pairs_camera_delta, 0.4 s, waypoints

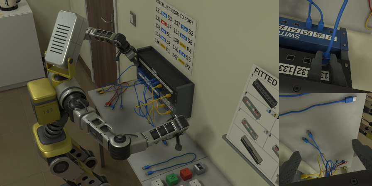R 130 220 1533, -22 42 88, -90 25 -35, 100. L -20 -181 1941, 45 59 67, -42 -52 74, 14. Base. Camera 1245, 0 -82 -57

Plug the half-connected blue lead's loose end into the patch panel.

R: position x=+0 y=+0 z=+0 | L: position x=+8 y=-3 z=+2 rotation rx=+0.1 ry=+0.2 rz=-0.2 grip=-14 | base forward=+0 left=+0 turn_left=+0.0
